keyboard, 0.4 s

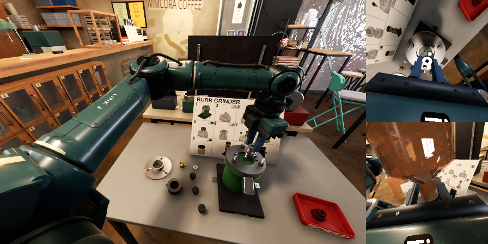R 479 218 161, -78 -1 63, 63 0 78, 42. L 227 303 307, 1 100 0, 20 0 -98, 24. Base. Head 29 35. Camera 530, 0 57 82, 100 0 0

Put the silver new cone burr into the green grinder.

R> x10 L> a6 f6 w1 q1 j1 x9
